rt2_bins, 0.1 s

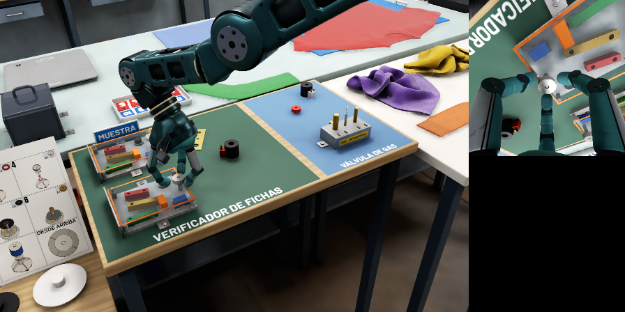R 547 -40 926, 6 0 -100, 98 -17 6, 35, tips 0 -26 152, 23 13 152, -22 13 152. Base. Camera 95 530 1479, 39 -72 -58, -90 -44 -6

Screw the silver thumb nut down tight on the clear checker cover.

0 128 128 128 126 129 171 194 128 128 128 128 128 128 128 128 128 128 128 128
